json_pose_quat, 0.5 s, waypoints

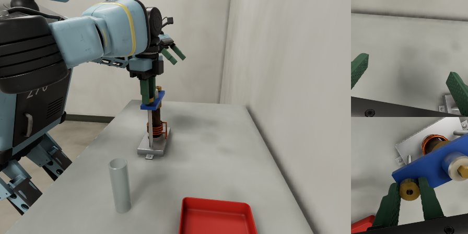R 484 -68 1049, 0 1 -100, 27 96 0, 26. L 542 249 1118, 73 -17 -67, -23 -97 0, 110. Base. Camera 628 -630 1251, -10 90 -42, 99 11 1
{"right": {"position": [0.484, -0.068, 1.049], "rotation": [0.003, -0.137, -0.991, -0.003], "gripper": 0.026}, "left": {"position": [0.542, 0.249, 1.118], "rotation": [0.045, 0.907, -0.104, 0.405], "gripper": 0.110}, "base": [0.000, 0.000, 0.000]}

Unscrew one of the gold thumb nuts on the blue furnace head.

{"right": {"position": [0.486, -0.068, 1.053], "rotation": [-0.003, 0.379, -0.925, -0.001], "gripper": 0.000}, "left": {"position": [0.542, 0.248, 1.118]}}
